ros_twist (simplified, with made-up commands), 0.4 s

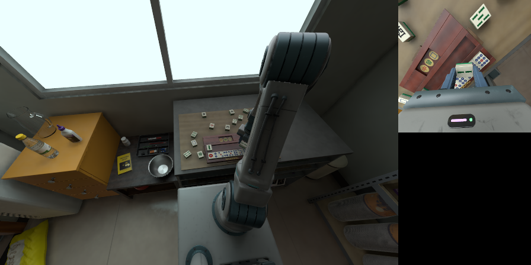R 386 -163 82, 0 0 -100, -68 -74 0, 39. Base. Camera -2 142 735, 61 -7 -79, -11 -99 0

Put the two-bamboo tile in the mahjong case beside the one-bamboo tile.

twist: {linear: {x: 0.040, y: 0.252, z: -0.002}, angular: {x: 0.01, y: -0.01, z: -1.23}}
gripper: {position: 0.029}
cmd_vel: {linear: {x: 0.000, y: 0.000}, angular: {z: 0.000}}
